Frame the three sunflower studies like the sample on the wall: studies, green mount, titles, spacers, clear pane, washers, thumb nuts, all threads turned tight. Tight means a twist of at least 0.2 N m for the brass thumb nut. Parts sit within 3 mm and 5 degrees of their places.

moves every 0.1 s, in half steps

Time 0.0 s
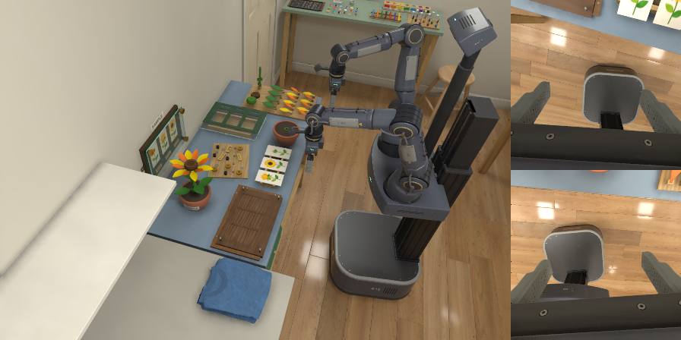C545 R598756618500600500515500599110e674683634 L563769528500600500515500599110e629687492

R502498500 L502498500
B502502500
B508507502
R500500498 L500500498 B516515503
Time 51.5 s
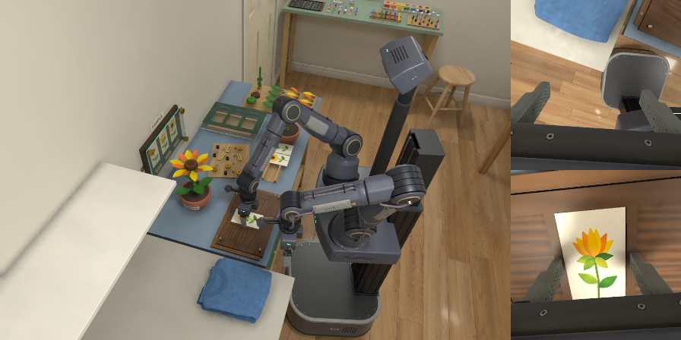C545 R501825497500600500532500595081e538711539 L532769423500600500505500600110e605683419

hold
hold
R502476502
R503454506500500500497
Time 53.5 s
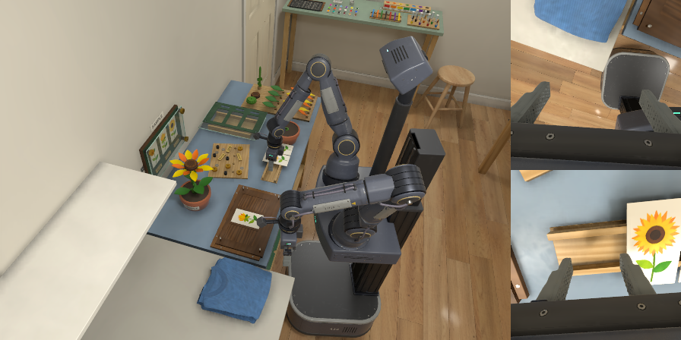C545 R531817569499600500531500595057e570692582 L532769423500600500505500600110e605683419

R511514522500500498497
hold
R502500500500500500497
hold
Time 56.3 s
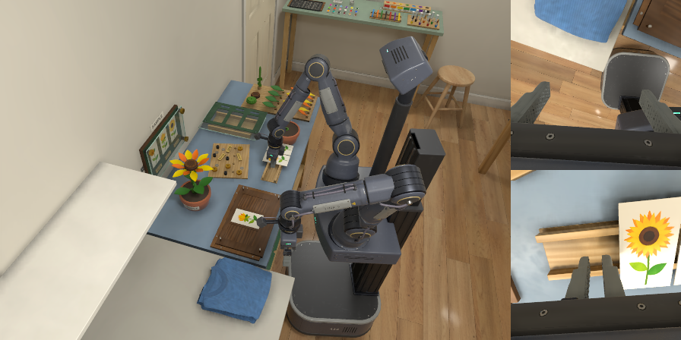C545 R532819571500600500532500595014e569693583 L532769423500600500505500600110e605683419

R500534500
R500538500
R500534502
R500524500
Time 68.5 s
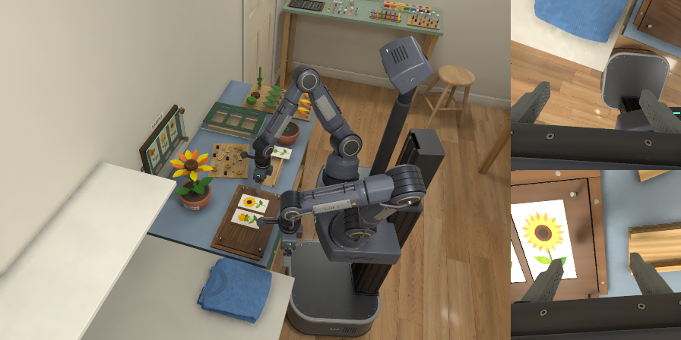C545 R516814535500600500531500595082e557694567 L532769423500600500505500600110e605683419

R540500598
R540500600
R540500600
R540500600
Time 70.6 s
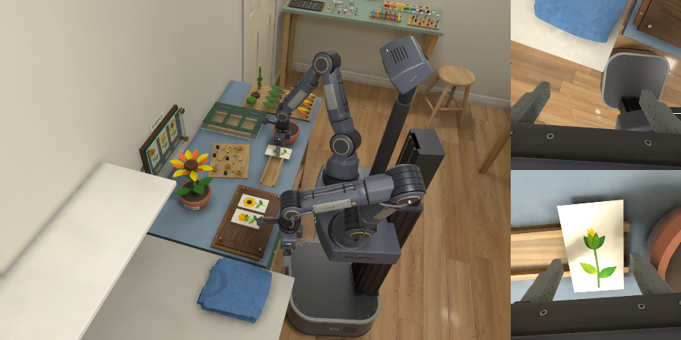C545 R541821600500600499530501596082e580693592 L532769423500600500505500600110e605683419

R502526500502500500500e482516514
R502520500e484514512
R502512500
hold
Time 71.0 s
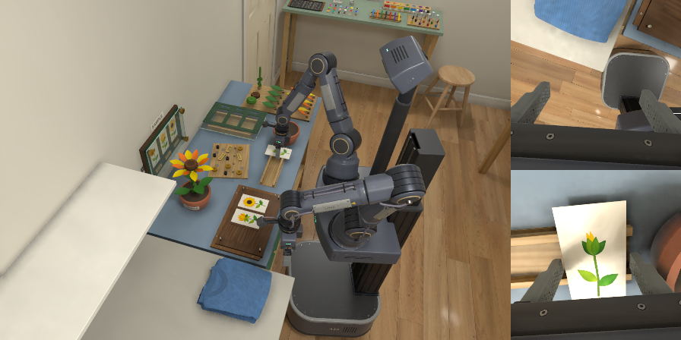C545 R542824600500600500530500596082e576696594 L532769423500600500505500600110e605683419

hold
R502498498500500500497
hold
R502498500500500500497
R502498500500500500497
R502498500500500500497
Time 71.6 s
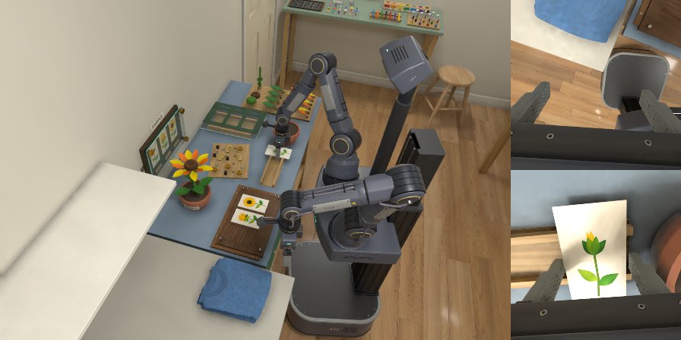C545 R542824600500600500530500596079e576696594 L532769423500600500505500600110e605683419

hold
R500498500500500500497
hold
R502500498500500500497
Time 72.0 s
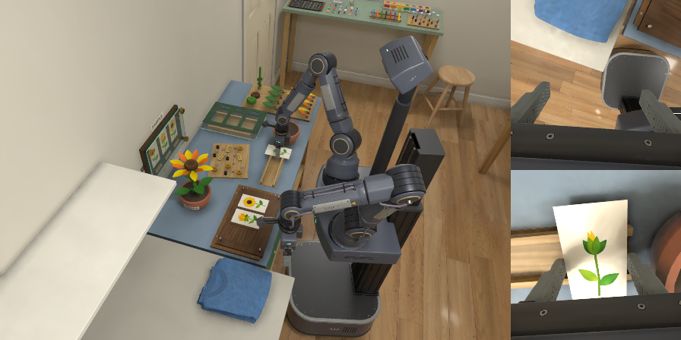C545 R541824600500600500530500596075e576696594 L532769423500600500505500600110e605683419

R502500498500500500497
R502498500500500500497
R502498500500500500497
R502498500500500502497
R502500498500500502497
R502500498500500500497
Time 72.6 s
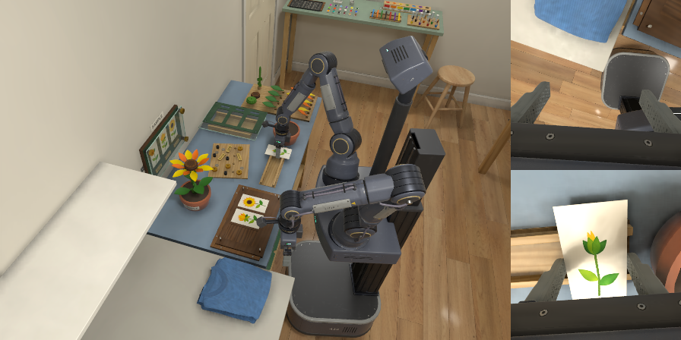C545 R542824600500600500530500596075e577696594 L532769423500600500505500600110e605683419

hold
hold
R502474500
R500446498500500500497
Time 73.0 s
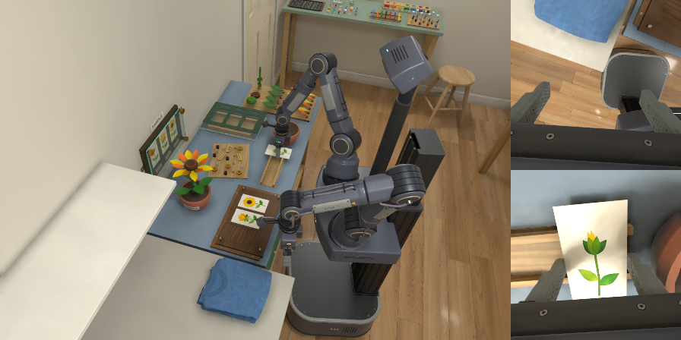C545 R542824599500600500529500596075e578695594 L532769423500600500505500600110e605683419

R497420490500500500497
R493410475500500500497
R479428441500500500497
R469464411500500500497
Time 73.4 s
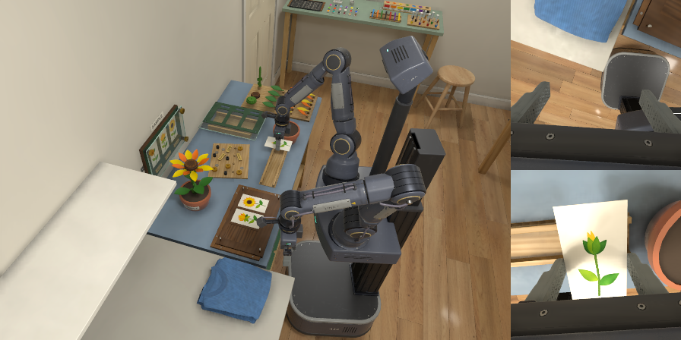C545 R539806594500600501530500596075e589687587 L532769423500600500505500600110e605683420

R461490394500500500497
R461498390498500500497
R463500391498500500497
R463500391500502500497
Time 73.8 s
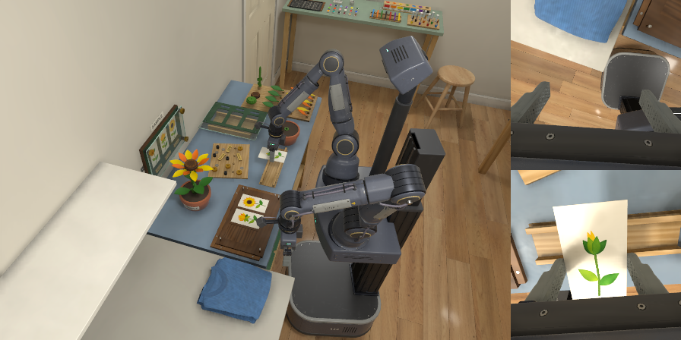C545 R531805571500600500530500596075e581688583 L532769423500600500505500600110e605683419

R461500390500502500497
R461500392500500502497
R459500390498500502497
R461500392498500500497
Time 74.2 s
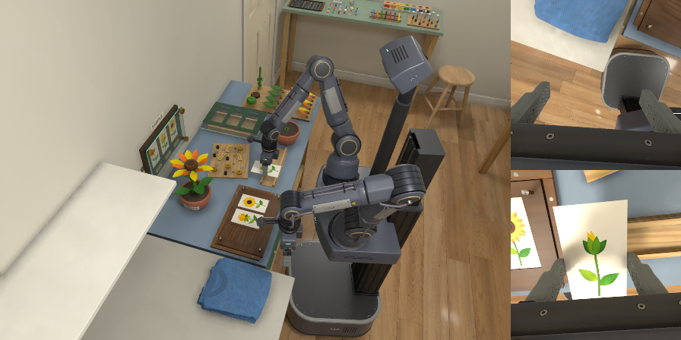C545 R522805548500600501530499595075e568690575 L532769423500600500505500600110e605683420

R461500392498500500497e439520454
R461500390e442522448
R461500392e447524443
R461500390e448526435
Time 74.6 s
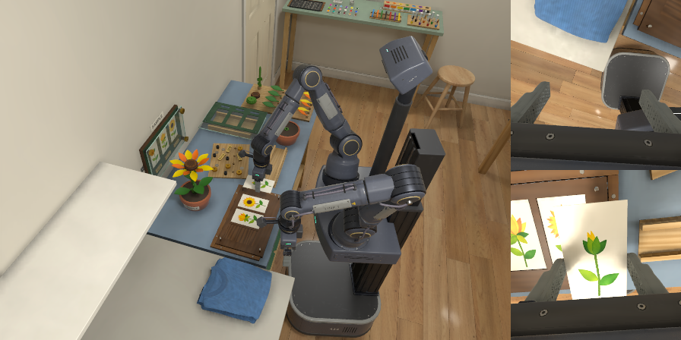C545 R514806525500600500530500595075e556694564 L532769423500600500505500600110e605683419

R463500393500502502500e452526434
R461500390
R461500390
R461500390
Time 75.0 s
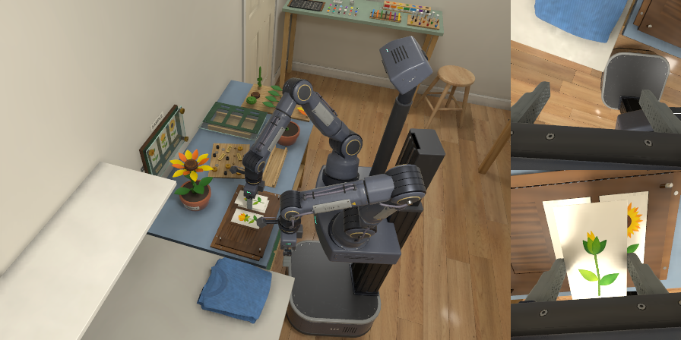C545 R505806502500600501531499595075e546700549 L532769423500600500505500600110e605683419

R461502392
R462510399
R472542420
R481570445
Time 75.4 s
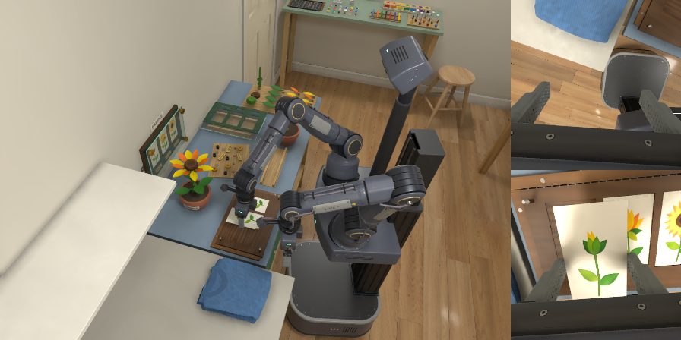C545 R498810481500600501531499595075e539710533 L532769423500600500505500600110e605683419

R489576474
R497558492
R502532500
hold
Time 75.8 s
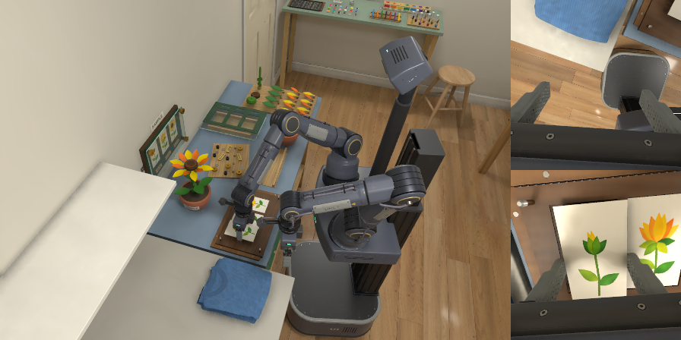C545 R496822477500600500531500595075e536718528 L532769423500600500505500600110e606683419

hold
hold
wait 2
R501498504
hold
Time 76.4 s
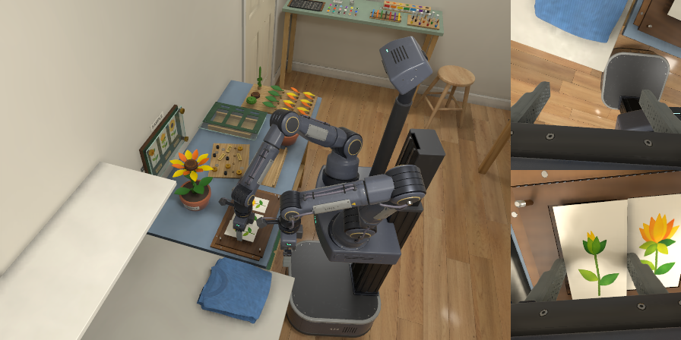C545 R496823478500600500531500595075e535718528 L532769423500600500505500600110e606683419

hold
R502498502
hold
R502498500
R499502494
R498506488
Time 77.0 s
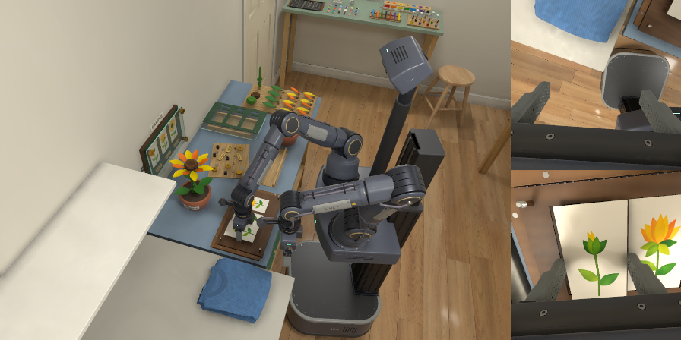C545 R496823477500600500531500595075e535718528 L532769423500600500505500600110e605683419

R499510490
R499510494
R500508500e494512501
R502506500500500500510e494510503
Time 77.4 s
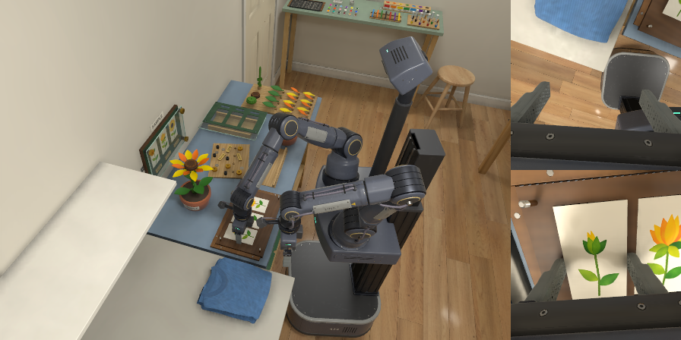C545 R495825476500600500531500595075e534721526 L532769423500600500505500600110e606683419

R502504502500500500507
hold
R502500502
hold
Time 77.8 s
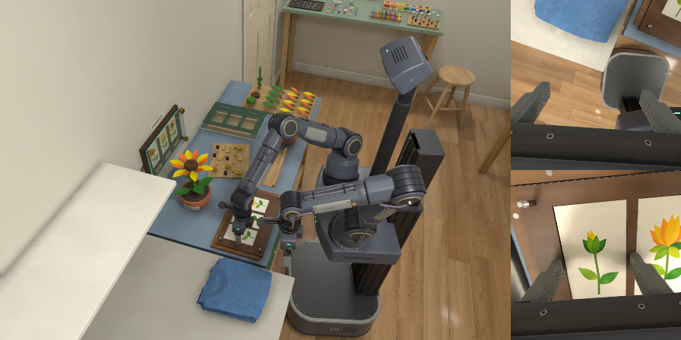C545 R495825476500600500531500595081e534721527 L532769423500600500505500600110e606683419

hold
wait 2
R502476502
R503452508500500500497
R502440534500492500500
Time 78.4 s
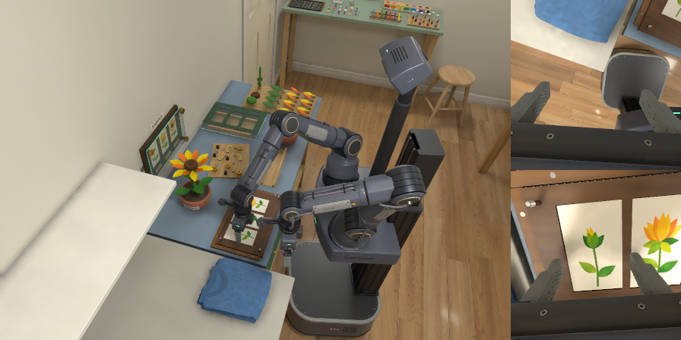C545 R495819477500600500531500595082e535719528 L532769423500600500505500600110e606683419

R502446569500484500500
R500466597500478500500
R500484611500474500500
R502496613500474500497
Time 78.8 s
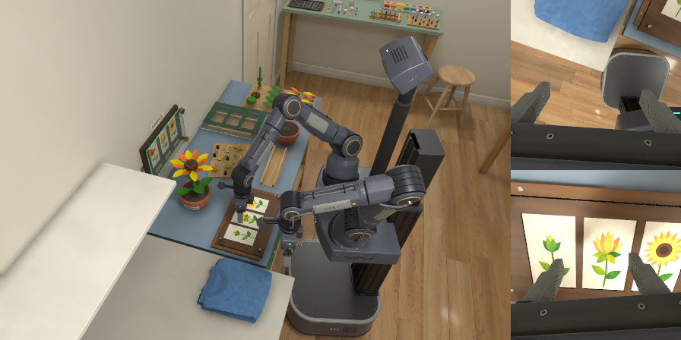C545 R495814494500600500517500599078e538710543 L532769423500600500505500600110e606683419

R502496613500474500500
R502498613500474500497e512488582
R502498613502474500500e514492580
R502498613502474500497
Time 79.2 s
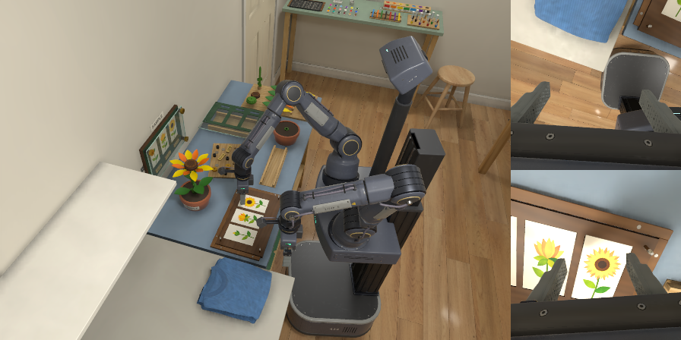C545 R495813520499600500495500600069e541707560 L532769423500600500505500600110e605683419

R502498613500474500500
R502498613500472498497
R502498613500472498500
R500498613502474500497
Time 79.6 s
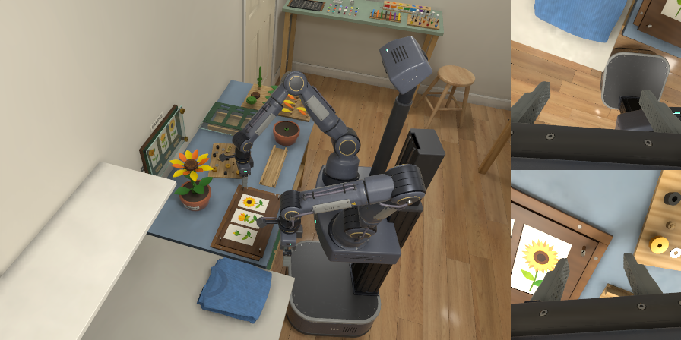C545 R495813544500600500476500597063e547706575 L532769423500600500505500600110e605683420

R502498613502474500500
R502498615500472500497
R500496613500474500500
R500496611500474500497e531512556
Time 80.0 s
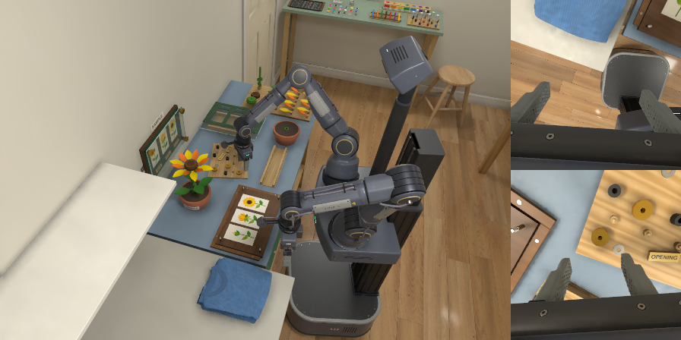C545 R495813567500600500458500591057e553706587 L532769423500600500505500600110e605683419

R502498613500472500500
R502498613500472500497
R500498611502474500500
R500498613502474502497
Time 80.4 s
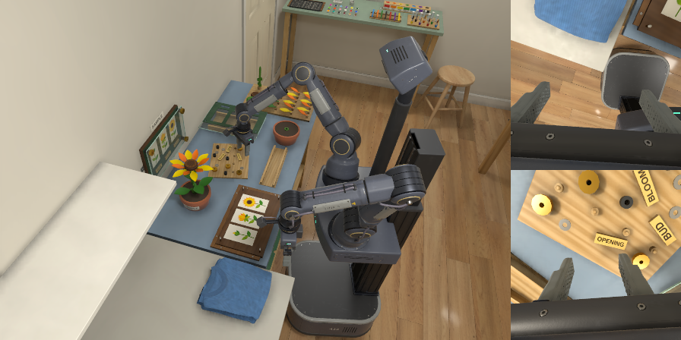C545 R495813591500600500441500581051e559709597 L532769423500600500505500600110e606683419

R502498613500474500500
R502496613500472500497
R500498611500472500500
R500498611502472500497
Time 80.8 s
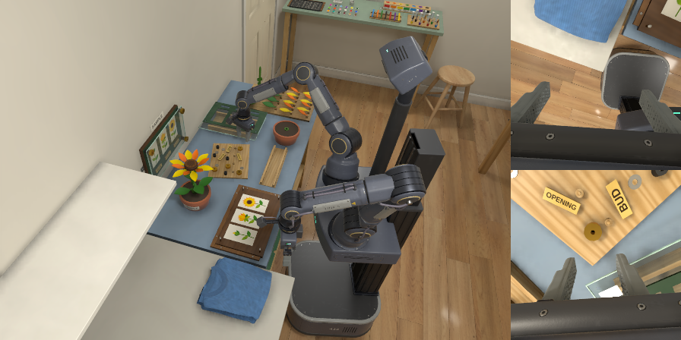C545 R495812615500600499426501568045e563714606 L532769423500600500505500600110e606683419

R502498611502474502500
R502498611502474502497e507544537
R502496611500474500500
R502498613500472500497
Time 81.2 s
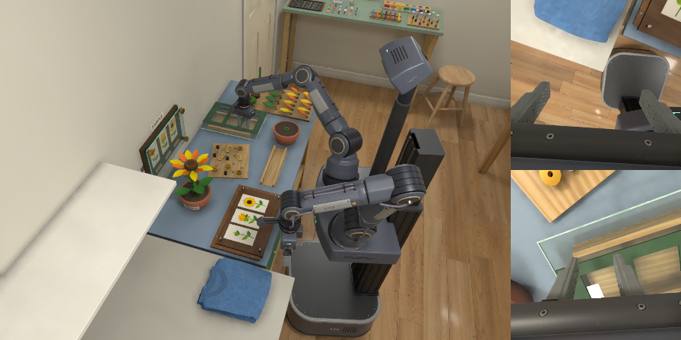C545 R496812638500600499415500553039e564723613 L532769423500600500505500600110e606683419

R500498613502472500500
R501498607502474500497
R500496599502476500500
R500496579502480500500
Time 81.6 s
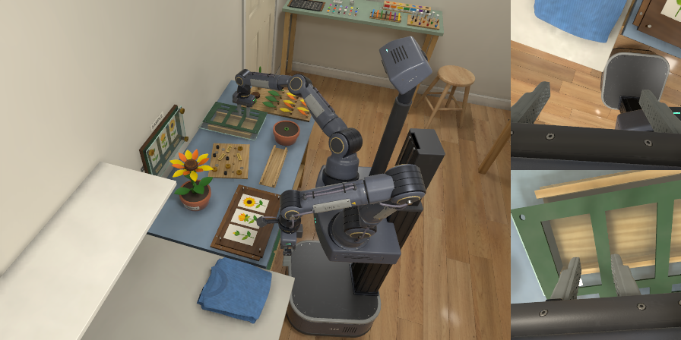C545 R496812660500600500407500536036e560737617 L532769423500600500505500600110e606683419

R499496556502486500500
R501496526
hold
R502496500
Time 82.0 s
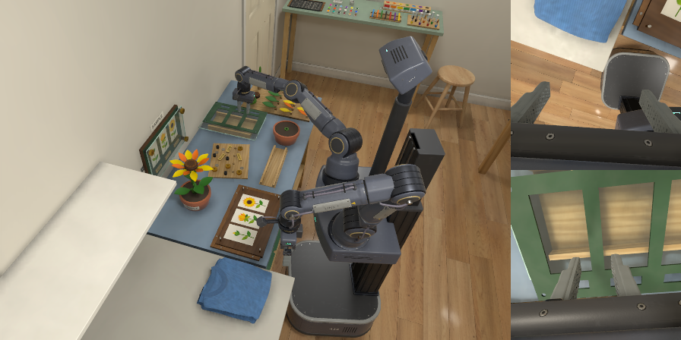C545 R496812666500600500405500532036e556744616 L532769423500600500505500600110e606683419

R500496498500500502500
R500498498
hold
hold
hold
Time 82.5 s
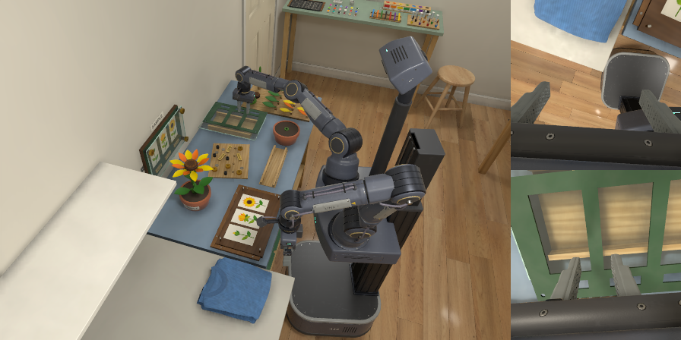C545 R495812666500600500405500532036e556744617 L532769423500600500505500600110e606683419

R502496496
R503496494
hold
hold
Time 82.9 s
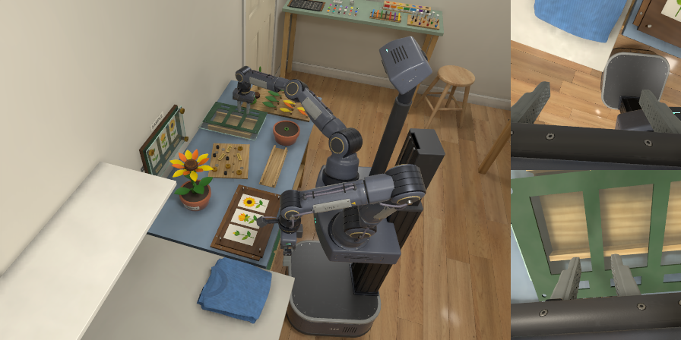C545 R496812665500600500405500532036e557743617 L532769423500600500505500600110e606683419

hold
R500516498
R498532498
R498540498
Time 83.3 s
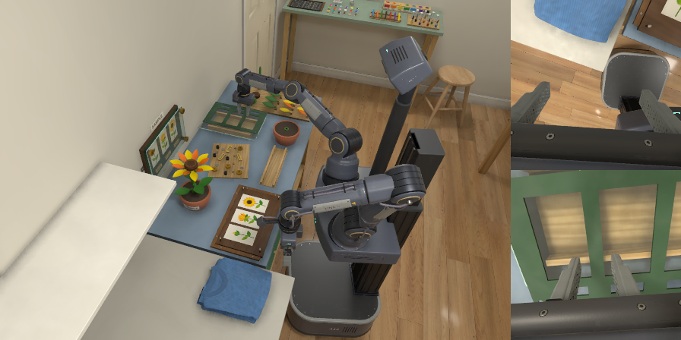C545 R495816665500600500405500532036e556745617 L532769423500600500505500600110e606683419

R500532500
R502526498
R502520498
R500510498500498500500
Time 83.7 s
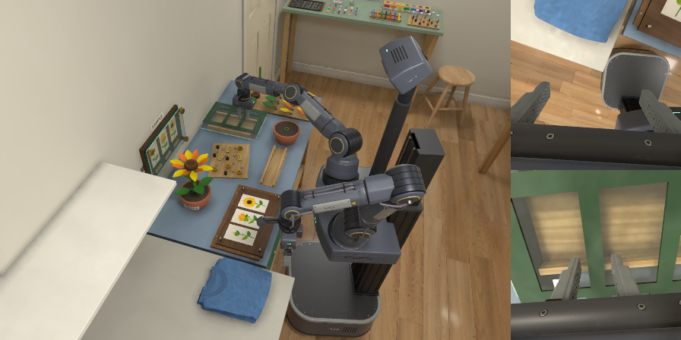C545 R495822665500600500405500532036e556749617 L532769423500600500505500600110e606683419

hold
hold
R502498498502500500492
hold
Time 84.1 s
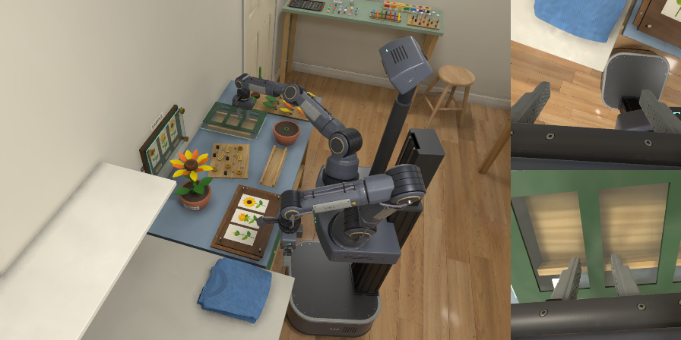C545 R495822665500600500405500531036e556749617 L532769423500600500505500600110e606683419

hold
hold
hold
R500498498500500500492
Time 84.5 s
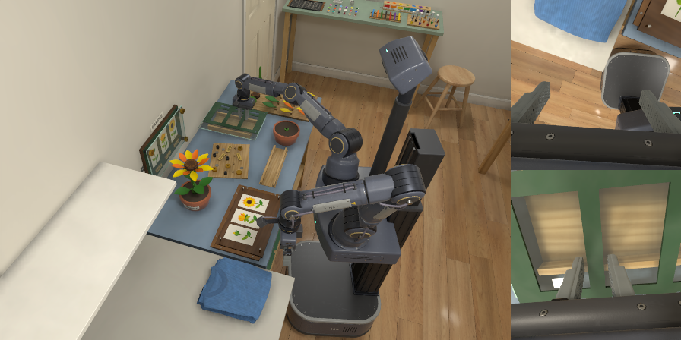C545 R495822665500600500405500531022e556749617 L532769423500600500505500600110e606683419

hold
R500498498500500500492
hold
R502498498500500500492
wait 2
R502482496
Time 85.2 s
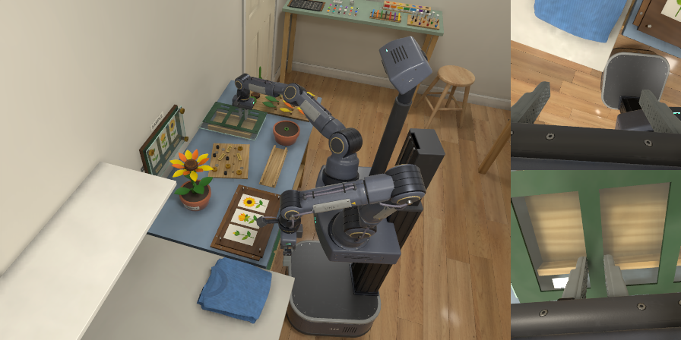C545 R495822665500600500405500531019e555749617 L532769423500600500505500600110e606683419

R503462492500502500500
R503442474500506502500
R506436452500510502500
R509440429500516500500
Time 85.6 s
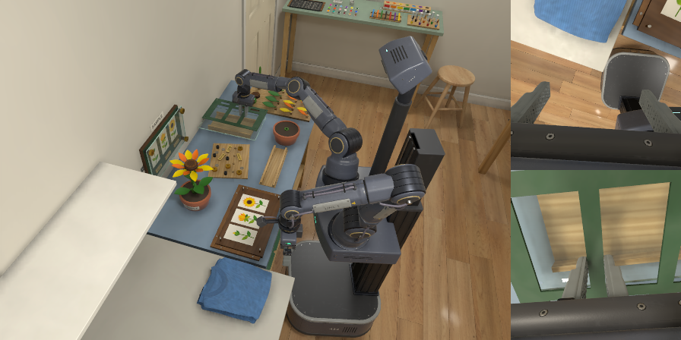C545 R495813660500600500406499535019e559738617 L532769423500600500505500600110e606683419

R509450410500522500500e538416489
R511460399500524500500
R511468395498524500500
R510478388498526500500
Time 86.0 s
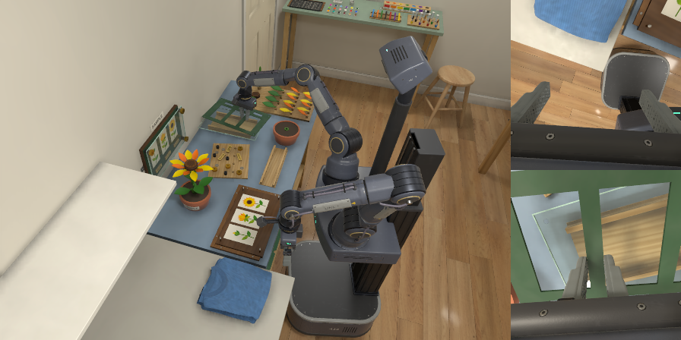C545 R497805643500600501412499548019e567721613 L532769423500600500505500600110e606683419

R509486392498526500500
R510492390498526500500
R510494390500526500500
R508496388500526500500
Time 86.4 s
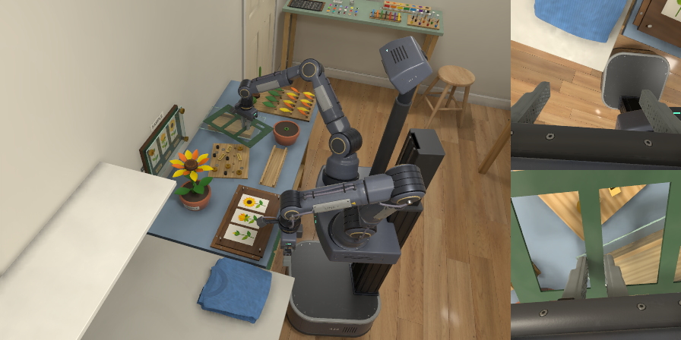C545 R499802618500600500425500566019e569710606 L532769423500600500505500600110e605683419

R508498390500526500500
R507498392498526500500
R507498392498526500500e489480472
R506498390500526500500e487484472
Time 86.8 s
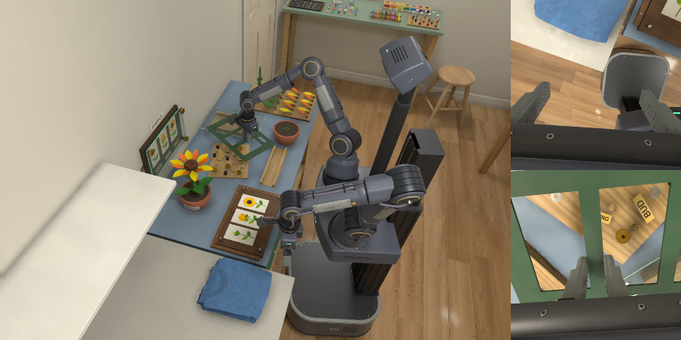C545 R500802595500600500439500579019e567704599 L532769423500600500505500600110e605683419

R505498394500526500500
R505498394500526500500
R505498394500526500500
R505500394500526500500
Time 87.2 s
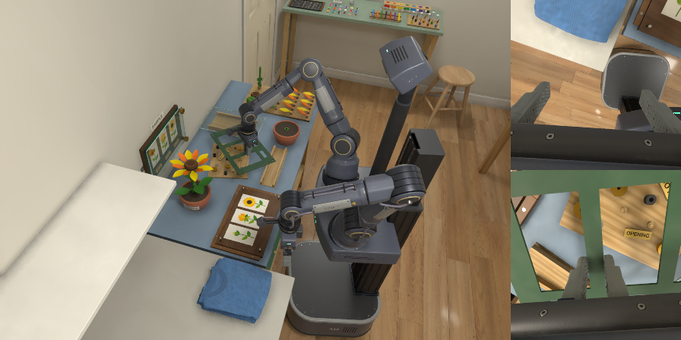C545 R500802572500600501454499589019e563701591 L532769423500600500505500600110e605683419

R505500394498526500500
R505502394498526500500
R505504398500526500500
R505506398500526500500
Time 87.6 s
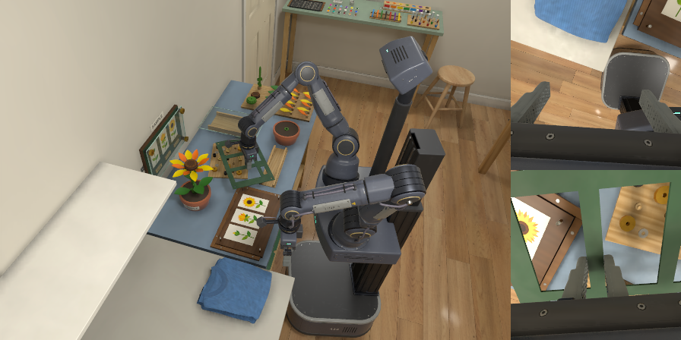C545 R501803550500600500472500596019e557700582 L532769423500600500505500600110e606683419

R505508398500526502500
R505512398500526502500e462510449
R505514398500526500500e461514445
R502516402498526500500
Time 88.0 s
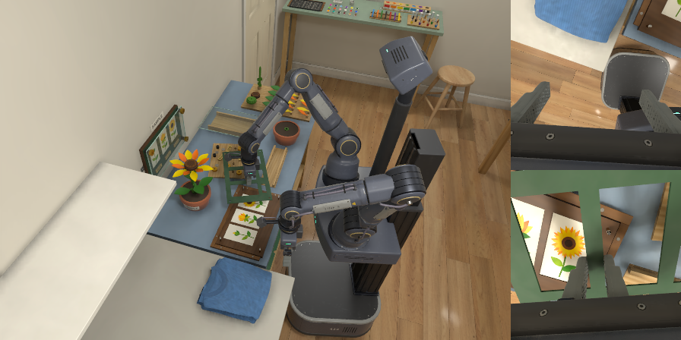C545 R502805531500600501488499599019e549701571 L532769423500600500505500600110e606683419

R504516402498526500500
R504516400500526502500
R504516402500526502500
R504516402500526500500
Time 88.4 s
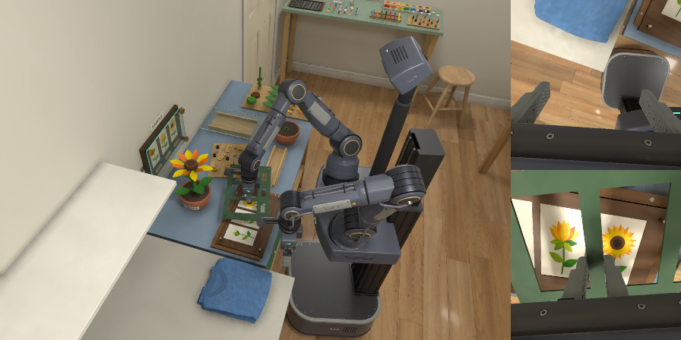C545 R502810508500600500510500600019e543704555 L532769423500600500505500600110e606683419

R502516405500526500500
R503516410500524500500
R504518422498520502500
R503522444498514502500
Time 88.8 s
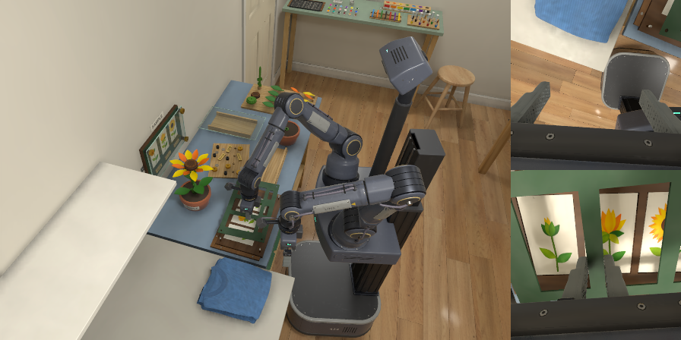C545 R502814489500600500527500596019e539709540 L532769423500600500505500600110e606683419

R502526468500510500500
R501516488
R502504496
hold
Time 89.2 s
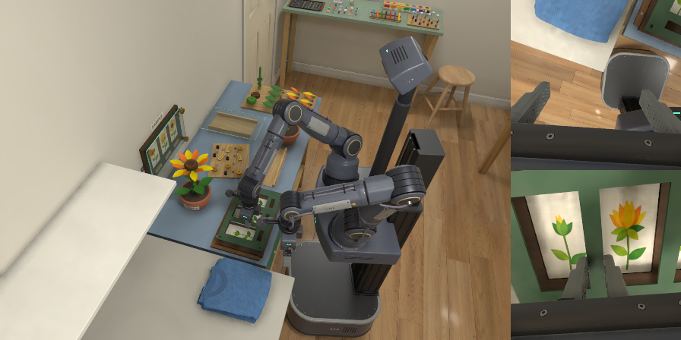C545 R502817484500600500531500595019e538711535 L532769423500600500505500600110e606683419

R502498502
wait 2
R501498504
hold
R501500504
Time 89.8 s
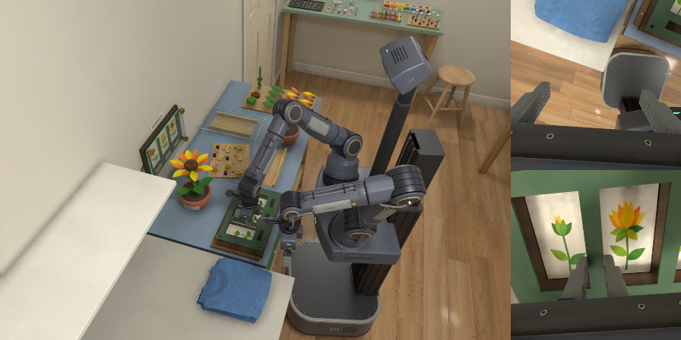C545 R502817485500600500531500595019e538711536 L532769423500600500505500600110e606683419

Re495504507
hold
hold
R503502504
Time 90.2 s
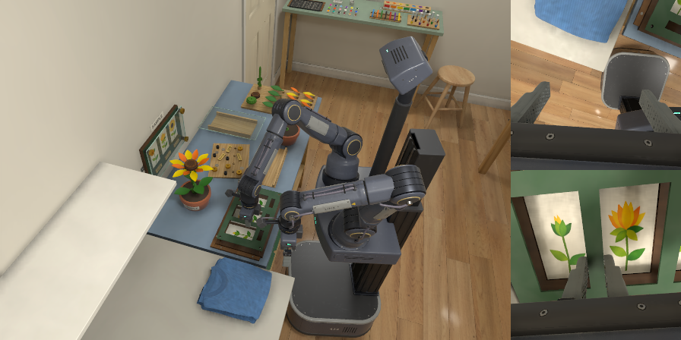C545 R502818485500600500531500595019e538712537 L532769423500600500505500600110e606683419

R503508504
R501512504
R502514502
R502518502
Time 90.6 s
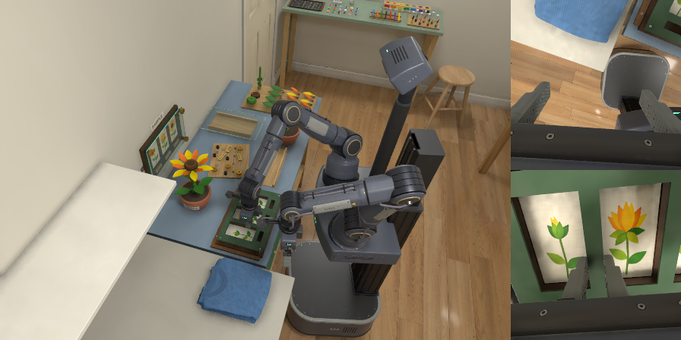C545 R502821485500600500531500595019e537713536 L532769423500600500505500600110e606683419

R504524502
R502524502
R502520502
R502510502
